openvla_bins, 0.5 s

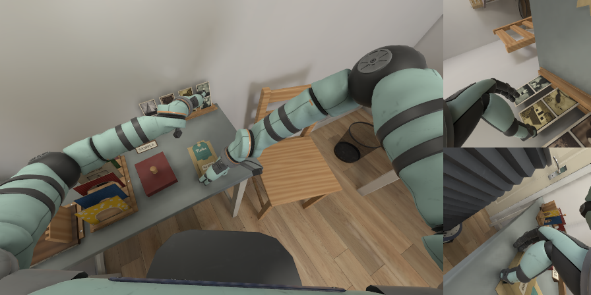R -28 103 612, -14 35 93, -85 44 -29, 46, tips 13 10 105, 17 68 106, 4 69 105. L -118 -183 663, -40 -41 82, -89 38 -25, 60, tips 13 -3 105, 18 -76 106, 4 -76 105. Base. Head 2 52. Camera 583, 0 -55 -84

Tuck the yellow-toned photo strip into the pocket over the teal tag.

128 128 128 128 128 128 145 128 128 128 128 128 128 128 128 128 124 124 134 131 125 128 190 128 128 128 128 128 128 128 128 128 128 128 128 128 128
